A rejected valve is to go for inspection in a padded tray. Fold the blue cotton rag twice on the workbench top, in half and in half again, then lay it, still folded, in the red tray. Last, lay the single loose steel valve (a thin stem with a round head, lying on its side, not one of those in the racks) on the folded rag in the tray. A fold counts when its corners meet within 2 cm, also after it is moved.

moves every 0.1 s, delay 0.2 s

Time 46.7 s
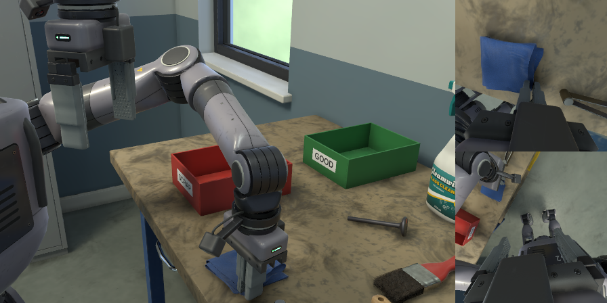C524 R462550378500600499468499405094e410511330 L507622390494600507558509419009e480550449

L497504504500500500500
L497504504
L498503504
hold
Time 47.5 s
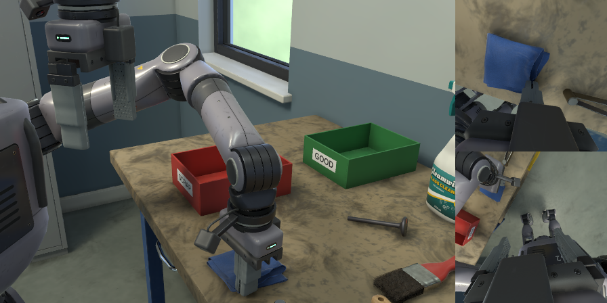C524 R462550377500600499468499405094e410511330 L505622391496600507558508419006e480549451

L500501502
L500492502
L502483502498500499506
L513481507497500498500
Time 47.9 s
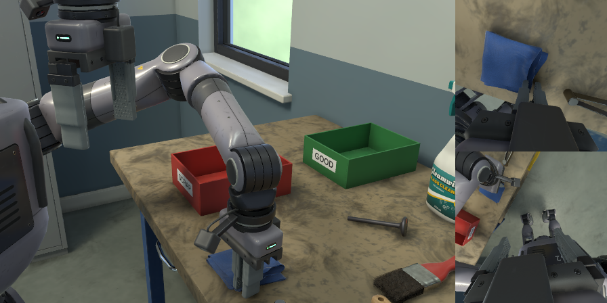C524 R462550378500600499468499405094e410512330 L505621392495600507558509419013e479549452

L524486515497500498506e498497511
L532493520497500498500e499501512
L532499520497500498500e500505511
L522507514498500498500
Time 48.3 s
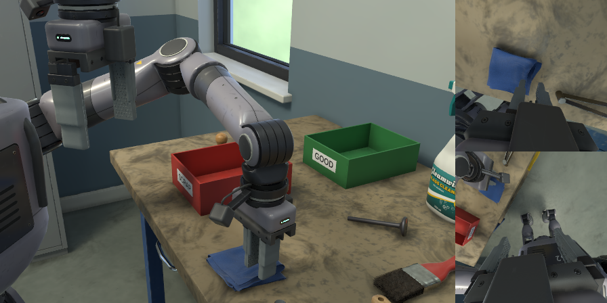C524 R462550378500600499468499405094e410511330 L515614397498600502558503419025e478548456

L512513507
L504513501
L500511499
L499509498
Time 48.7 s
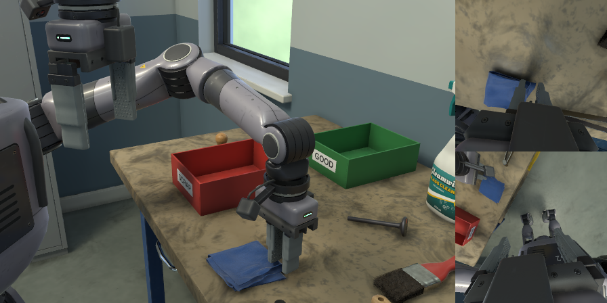C524 R462550378500600499468499405094e410511330 L521619401500600500558500419025e479551458

L499508498
L499505498
L499503500500500500503
L500492500500500500503
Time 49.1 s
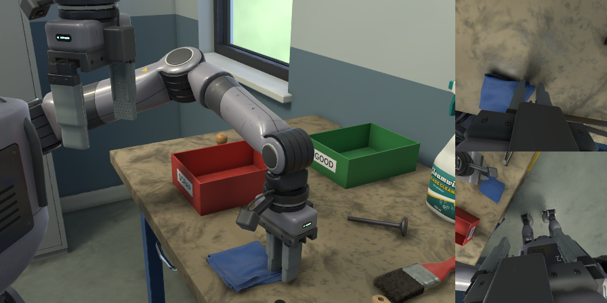C524 R462550377500600499468499405094e410511330 L521622400500600500558500419025e480552457

L498481501499500500507
L488477507498500499500
L477479515498499498511e488484528
L470484519497500498500e484486535
